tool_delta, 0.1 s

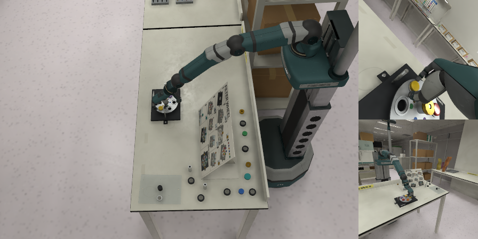R -198 1625 1072, -1 100 0, -99 -1 -12, 20, tips 14 23 124, 15 71 125, 7 45 63. Base. Camera 2565, -5 85 52, 100 6 0

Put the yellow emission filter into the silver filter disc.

R508484462500500499501t501500500i500503500m500499503 B500500500
